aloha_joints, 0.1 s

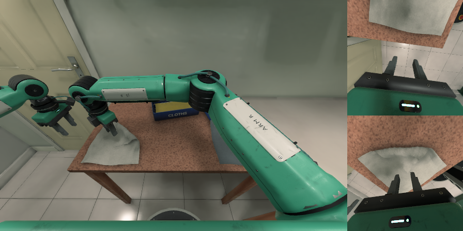R joints 99 -20 -92 70 -81 88 -58, 465 278 94, 1 0 -100, -54 -84 0, 31. L joints 88 82 -80 112 92 -96 -63, 481 477 94, 1 0 -100, -100 5 -1, 45. Torso joints 500. Base. Head 0 43. Camera 137 4 496, 73 0 -68, 0 -100 0
[1.527, 1.423, -1.401, 1.950, 1.606, -1.681, -1.097, 0.41, 1.724, -0.350, -1.614, 1.213, -1.415, 1.530, -1.015, 0.28, 0.500, 0.000, 0.000, 0.000, 0.000, 0.749]

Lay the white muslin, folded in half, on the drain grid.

[1.527, 1.423, -1.401, 1.950, 1.606, -1.681, -1.097, 0.41, 1.676, -0.343, -1.660, 1.246, -1.443, 1.486, -0.952, 0.28, 0.500, 0.000, 0.000, 0.000, 0.000, 0.749]
